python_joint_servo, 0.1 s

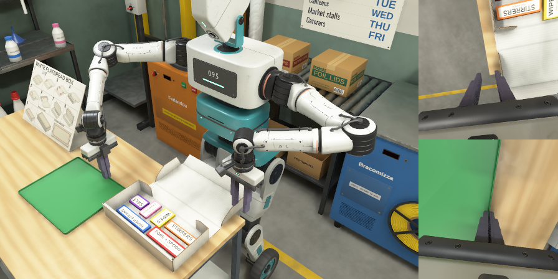R joints 96 43 -120 90 -85 65 132, 493 -262 837, -1 0 -100, -100 -6 1, 3. L joints 101 71 -108 132 87 -81 -121, 332 281 922, 0 0 -100, -2 -100 0, 35. Torso joints 386. Base. Camera 988 764 1784, -59 -55 -59, -68 74 -2
right.servo_j([1.671, 0.748, -2.087, 1.571, -1.485, 1.130, 2.297])
right.gripper.move(0.003)
left.servo_j([1.758, 1.243, -1.893, 2.296, 1.520, -1.422, -2.118])
left.gripper.move(0.035)
torso.move(0.386)
base.move(0.000, 0.000, 0.000)

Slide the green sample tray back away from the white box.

right.servo_j([1.641, 0.693, -2.057, 1.425, -1.446, 1.144, 2.202])
right.gripper.move(0.000)
left.servo_j([1.758, 1.242, -1.893, 2.295, 1.521, -1.422, -2.119])
